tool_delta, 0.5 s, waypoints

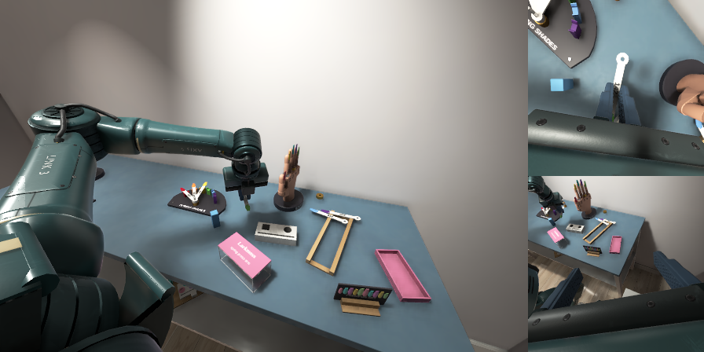R 378 85 -43, -13 56 82, 97 -12 23, 110. L -57 351 473, -10 92 39, 97 0 26, 10. Base. Head 35 31. Camera 440, 0 51 86, 100 0 0

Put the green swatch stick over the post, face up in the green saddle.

R500500500 L561461527541501407490 B500500500
